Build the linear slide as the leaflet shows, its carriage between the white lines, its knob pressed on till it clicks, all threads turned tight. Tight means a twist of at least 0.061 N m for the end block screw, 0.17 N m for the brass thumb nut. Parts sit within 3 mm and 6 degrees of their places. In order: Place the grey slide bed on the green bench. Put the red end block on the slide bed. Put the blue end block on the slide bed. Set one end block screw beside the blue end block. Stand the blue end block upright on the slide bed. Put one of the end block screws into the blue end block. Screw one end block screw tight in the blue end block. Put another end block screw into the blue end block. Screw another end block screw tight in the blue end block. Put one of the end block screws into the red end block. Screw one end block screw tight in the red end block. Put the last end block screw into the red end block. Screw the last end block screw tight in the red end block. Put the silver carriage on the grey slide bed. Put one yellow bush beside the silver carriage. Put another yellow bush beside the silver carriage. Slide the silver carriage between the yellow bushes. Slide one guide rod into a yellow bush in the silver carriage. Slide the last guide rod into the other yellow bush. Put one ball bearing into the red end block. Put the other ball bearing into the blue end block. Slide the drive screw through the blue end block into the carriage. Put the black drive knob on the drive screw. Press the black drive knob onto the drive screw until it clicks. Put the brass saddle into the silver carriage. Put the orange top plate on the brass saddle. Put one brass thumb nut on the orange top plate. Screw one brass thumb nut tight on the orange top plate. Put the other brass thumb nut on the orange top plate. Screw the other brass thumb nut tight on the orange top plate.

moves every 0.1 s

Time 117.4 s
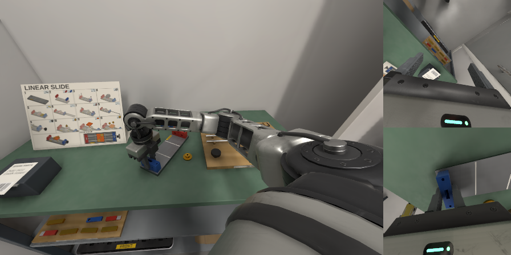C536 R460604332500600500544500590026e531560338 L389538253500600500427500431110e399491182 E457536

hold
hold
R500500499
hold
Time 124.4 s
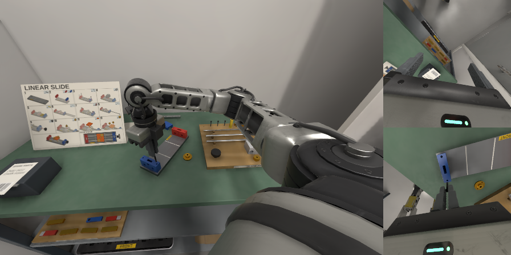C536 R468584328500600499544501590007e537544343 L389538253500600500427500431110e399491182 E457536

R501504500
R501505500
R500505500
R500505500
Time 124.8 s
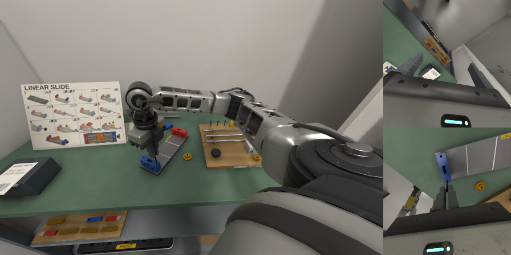C536 R468586328500600499544500590007e537545343 L389538253500600500427500431110e399491182 E457536

R500505500
R500505500
R500505500
R500507500
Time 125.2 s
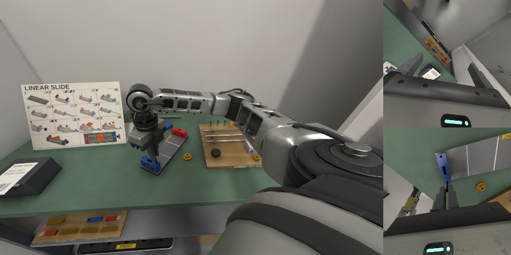C536 R468587328500600500544500590007e538546343 L389538253500600500427500431110e399491183 E457536

R500500500
hold
hold
hold
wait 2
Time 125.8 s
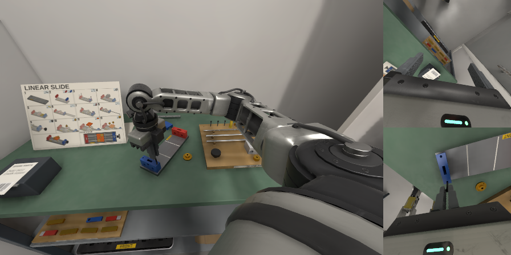C536 R468587328500600499544500590007e538546342 L389538253500600500427500431110e399491182 E457536

R500497501
R500495501
R500494500
R500494500
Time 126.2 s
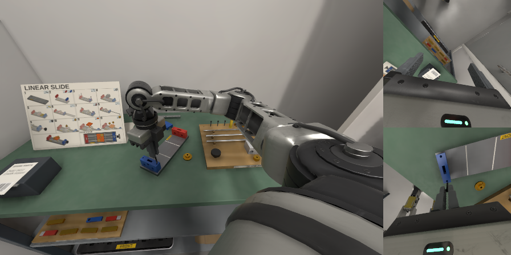C536 R468585328500600499544500590007e537545343 L389538253500600500427500431110e399491182 E457536

R500496500
R500498500
hold
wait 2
R500502500499500500500
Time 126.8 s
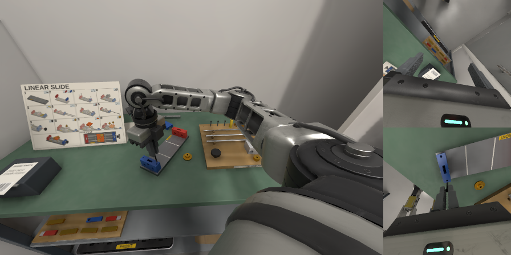C536 R468584328500600499544500590007e537544343 L389538253500600500427500431110e399491182 E457536

R499504500498500500500
R500505500498500499500
R500505500
R500506500
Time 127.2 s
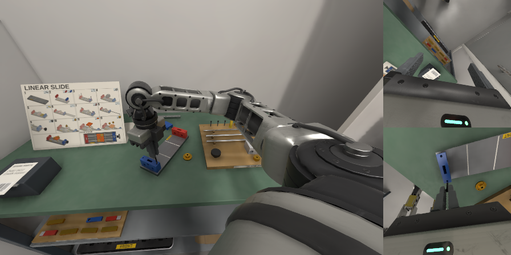C536 R468586328501600497544502590007e537545342 L389538253500600500427500431110e399491182 E457536

R500506500
R500506500
R500507500
R500500500
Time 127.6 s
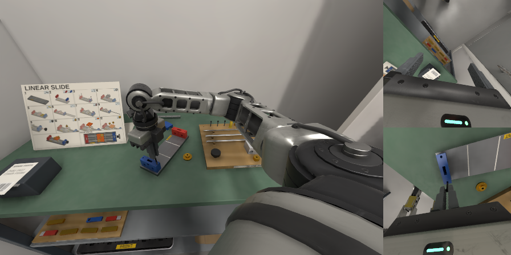C536 R468587329500600498544502590007e537546343 L389538253500600500427500431110e399491183 E457536

hold
hold
hold
hold
hold
